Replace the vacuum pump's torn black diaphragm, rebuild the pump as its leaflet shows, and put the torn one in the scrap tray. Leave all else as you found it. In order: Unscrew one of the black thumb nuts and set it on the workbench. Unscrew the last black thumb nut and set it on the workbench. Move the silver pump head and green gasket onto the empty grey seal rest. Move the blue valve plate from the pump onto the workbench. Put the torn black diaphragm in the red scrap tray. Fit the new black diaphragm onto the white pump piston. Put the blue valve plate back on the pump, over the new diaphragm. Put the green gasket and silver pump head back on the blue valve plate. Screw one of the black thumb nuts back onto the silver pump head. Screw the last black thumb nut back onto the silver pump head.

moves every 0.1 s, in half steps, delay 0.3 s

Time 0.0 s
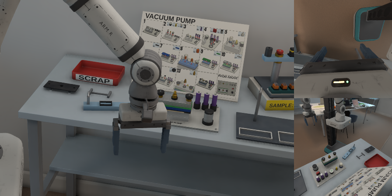C528 R505676507499600500401499483110e434557511

hold
E510500
E534500
E567500
E600499
E622499
E629499
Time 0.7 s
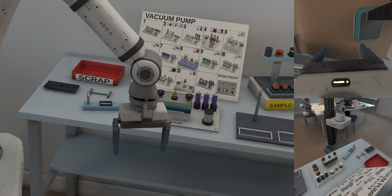C528 R505676507499600500401499483110e434557511

E618500
E592500
E556500
hold
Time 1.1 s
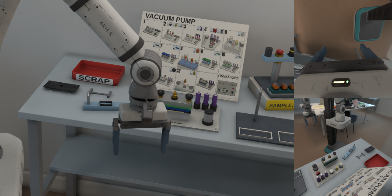C528 R505676507499600500401499483110e434557511

hold
hold
hold
hold
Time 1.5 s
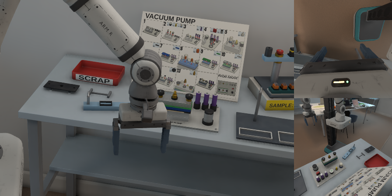C528 R505676507499600500401499483110e434557511

hold
B501500498
B507500488
B518500471
B529499450
R500500502 B536499434
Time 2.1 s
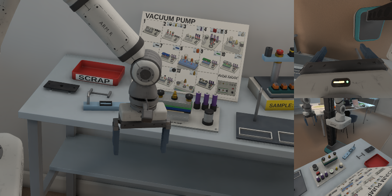C528 R505676507499600500401499483110e434557512

B539499421
B537499417
B531500423
R499500498 B520501436
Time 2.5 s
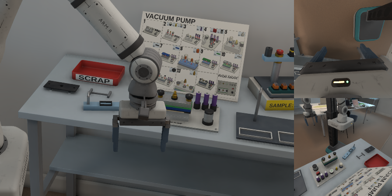C528 R504676509499600500400499494110e435557522

hold
hold
R502500499
R501500504
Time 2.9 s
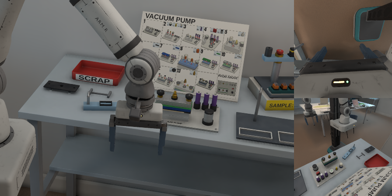C528 R502676506499600500400499506110e435557526

hold
R499500503
hold
hold
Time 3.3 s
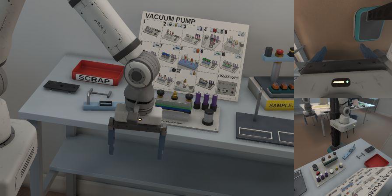C528 R502676503499600501400499508110e435557526

R505494517500514500460 B500500500
R510490539500534500460
R518492568500558500460
R524498590500578500460
